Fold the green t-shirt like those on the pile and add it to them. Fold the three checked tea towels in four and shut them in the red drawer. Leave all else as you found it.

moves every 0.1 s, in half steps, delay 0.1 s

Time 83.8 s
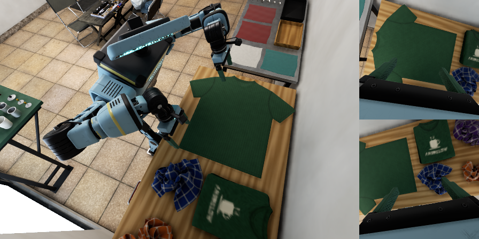C560 R496670330539591484463500407110e405628305 L551670416539591484463500407110e538643498

R486508475503508500500
R483512468503512500500e477516494
R479516460502514501500e474516496
R474522457502514501500e471526492
R471528455504516501500e468534489
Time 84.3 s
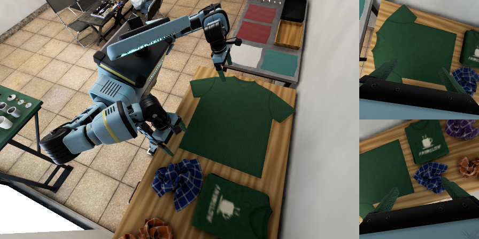C560 R491674321537591482454502411110e400632303 L551670416539591484463500407110e538643498

R468532455507518500500e467540488
R467538457506520502500e471548486
R468546459508518503500e472552487
R469552465510518503500e474558488
R471558472510516503500e478564489
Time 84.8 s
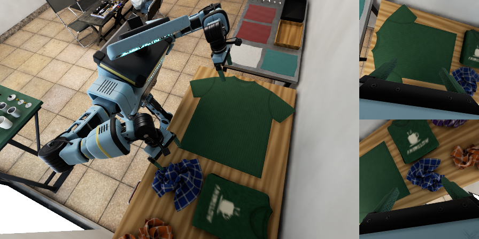C560 R482684309533593483439507421110e391645300 L551670416539591484463500407110e538643498

R476566482511514505500e487568488
R482568494511512505500e495568489
R489570505513508507500e503572490
R497572515513506507500e507578490
R501574526513502507500 Le500500500
